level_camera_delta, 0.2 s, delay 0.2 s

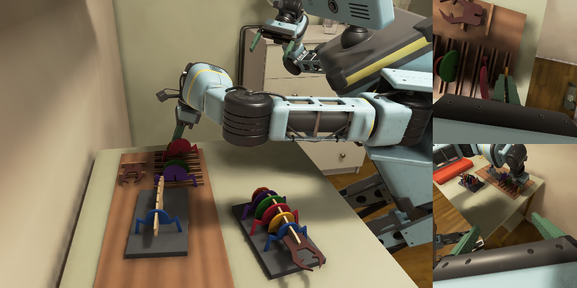R 181 251 1098, -44 60 -66, -87 -13 47, 110. L -120 465 852, -34 94 -5, -16 0 99, 4. Base. Camera 519, 0 49 87, 100 -1 0

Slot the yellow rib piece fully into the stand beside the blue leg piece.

R500500500 L500435491500500500496 B500500500
